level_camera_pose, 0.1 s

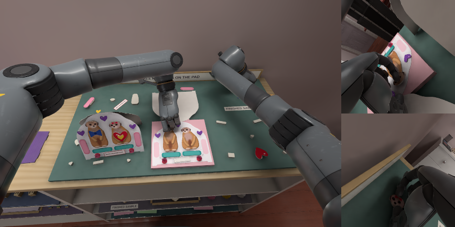R 329 543 596, 0 100 0, 97 0 23, 9, tips 17 28 107, 25 63 109, 6 44 68, -13 41 60. L 2 521 378, 23 97 2, -3 -2 100, 13, tips 17 -25 108, 26 -66 108, 6 -44 74, -13 -40 67. Base. Camera 554, 0 77 63, 100 0 0
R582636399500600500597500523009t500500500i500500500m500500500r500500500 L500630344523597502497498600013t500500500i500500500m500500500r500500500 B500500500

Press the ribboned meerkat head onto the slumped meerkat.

R582636399500600500597500523000t500503499i500497499m500500497r500501499 L500631345t500501499i500498501
